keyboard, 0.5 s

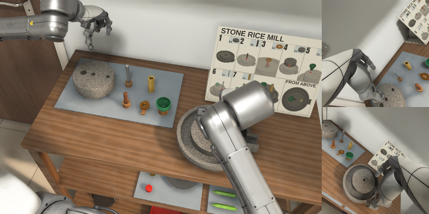R 179 640 464, 1 100 -2, 13 1 99, 46, tips 11 6 134, 16 91 136, 7 47 80, -11 43 71. L -188 632 798, 1 100 7, -54 7 -84, 46, tips 12 -7 134, 16 -92 135, 7 -47 80, -11 -44 72. Camera 934, 2 78 63, 100 -2 0

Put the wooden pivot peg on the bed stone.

R> a83 f43 w80 q13 x25 thumb 1 14 0 index 0 -13 0 L> a43 f31 w23 i5 e19 l1 x24 thumb 2 -14 0 index 0 12 0
